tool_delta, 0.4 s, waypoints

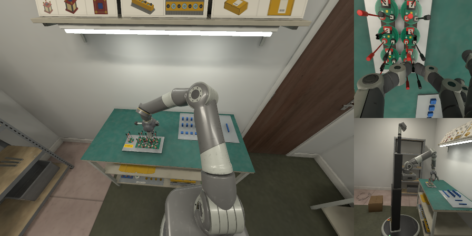R -198 763 570, 0 99 11, 7 -11 99, 0, tips 0 -13 175, 30 95 176, 0 10 178, -30 94 176. Base. Head -7 46. Camera 896, 0 72 70, 100 0 0

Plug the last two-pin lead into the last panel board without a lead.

R500499510500500500501t500522489i500501500m500466480r500502500 B500500501
